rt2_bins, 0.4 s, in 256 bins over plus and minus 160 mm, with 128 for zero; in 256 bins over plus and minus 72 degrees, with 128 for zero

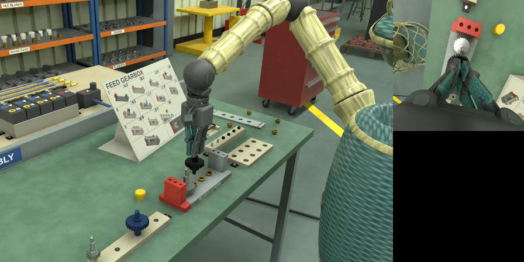R 586 -7 973, 0 0 -100, 94 -33 0, 5. Base. Camera 305 977 1527, 25 -87 -44, -95 -29 4

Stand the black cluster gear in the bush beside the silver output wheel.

0 128 127 106 128 128 128 255 128 128 128
